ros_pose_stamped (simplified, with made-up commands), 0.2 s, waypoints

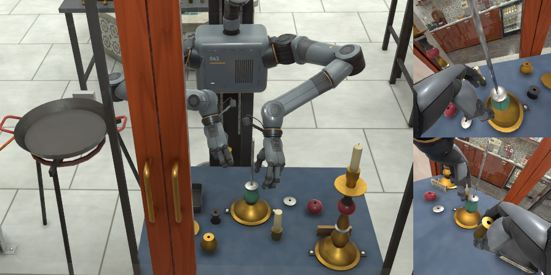R 504 -22 138, 0 31 -95, 100 1 1, 29, tips 17 24 123, 25 68 124, 6 70 124, -14 43 56. L 619 90 152, 11 -29 -95, -94 -35 0, 66, tips 16 -5 124, 27 -88 125, 6 -88 124, -13 -40 66. Base. Camera 1890 -47 1314, -79 -3 -61, -1 100 -3
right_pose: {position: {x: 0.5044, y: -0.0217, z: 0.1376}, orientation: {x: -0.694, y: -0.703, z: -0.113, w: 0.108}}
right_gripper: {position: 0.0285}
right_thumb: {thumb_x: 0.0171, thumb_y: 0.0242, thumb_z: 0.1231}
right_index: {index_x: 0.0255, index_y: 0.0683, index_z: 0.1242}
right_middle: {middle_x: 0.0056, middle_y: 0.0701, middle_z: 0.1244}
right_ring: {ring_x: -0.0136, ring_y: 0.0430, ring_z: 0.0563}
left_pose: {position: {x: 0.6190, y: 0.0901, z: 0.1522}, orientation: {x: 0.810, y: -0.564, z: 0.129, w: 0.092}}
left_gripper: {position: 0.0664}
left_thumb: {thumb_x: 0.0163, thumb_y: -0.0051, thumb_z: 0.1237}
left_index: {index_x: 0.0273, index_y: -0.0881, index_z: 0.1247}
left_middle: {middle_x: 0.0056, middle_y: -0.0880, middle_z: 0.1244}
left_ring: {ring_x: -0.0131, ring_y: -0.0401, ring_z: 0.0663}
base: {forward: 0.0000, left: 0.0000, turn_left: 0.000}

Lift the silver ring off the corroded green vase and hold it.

right_pose: {position: {x: 0.4973, y: -0.0260, z: 0.0855}, orientation: {x: -0.675, y: -0.721, z: -0.110, w: 0.111}}
right_gripper: {position: 0.0146}
right_thumb: {thumb_x: 0.0180, thumb_y: 0.0377, thumb_z: 0.1201}
right_index: {index_x: 0.0246, index_y: 0.0629, index_z: 0.1229}
right_middle: {middle_x: 0.0056, middle_y: 0.0634, middle_z: 0.1223}
right_ring: {ring_x: -0.0134, ring_y: 0.0421, ring_z: 0.0562}
left_pose: {position: {x: 0.6244, y: 0.0770, z: 0.1450}, orientation: {x: 0.810, y: -0.564, z: 0.130, w: 0.092}}
left_gripper: {position: 0.0668}
left_thumb: {thumb_x: 0.0165, thumb_y: -0.0045, thumb_z: 0.1236}
left_index: {index_x: 0.0275, index_y: -0.0874, index_z: 0.1246}
left_middle: {middle_x: 0.0056, middle_y: -0.0874, middle_z: 0.1244}
left_ring: {ring_x: -0.0132, ring_y: -0.0401, ring_z: 0.0664}
base: {forward: 0.0001, left: 0.0000, turn_left: 0.001}
